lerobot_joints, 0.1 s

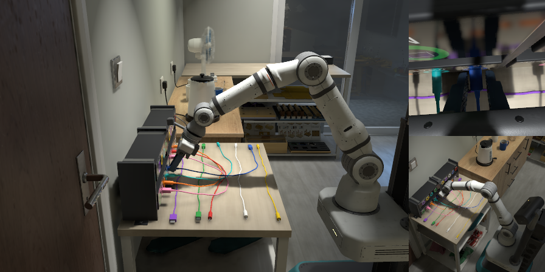R joints 2 27 93 0 30 1, 728 -20 58, 50 -2 -86, -4 -100 0, 23. Torso joints 275. Base. Camera 637 1154 624, -2 -93 -36, -100 2 -1
{"j1.pos": 1.7, "j2.pos": 27.1, "j3.pos": 92.8, "j4.pos": 0.0, "j5.pos": 29.8, "j6.pos": 0.5, "grip.pos": 21, "t1.pos": 274.6, "forward.pos": 0.0, "left.pos": 0.0, "turn_left.pos": 0.0}

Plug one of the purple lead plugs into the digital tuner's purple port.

{"j1.pos": 1.6, "j2.pos": 26.7, "j3.pos": 93.0, "j4.pos": -0.1, "j5.pos": 30.2, "j6.pos": 0.7, "grip.pos": 27, "t1.pos": 274.6, "forward.pos": 0.0, "left.pos": 0.0, "turn_left.pos": 0.0}
